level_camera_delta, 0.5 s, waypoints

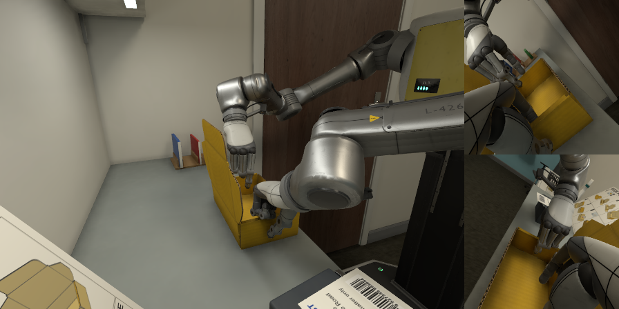R 29 254 553, 1 100 0, 10 0 -99, 26, tips 14 21 134, 16 80 135, 7 47 79, -11 44 70. L 70 309 414, -18 98 13, 32 18 -93, 0, tips 17 -43 133, 17 -63 134, 7 -49 67, -11 -46 60. Base. Camera 343, -1 32 95, 100 2 0

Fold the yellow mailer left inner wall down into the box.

R506440516483537503491t501509499i500493499m500500500r500500500 L504511502500500499500t501483493i502515494m500501501r500500500 B500500500
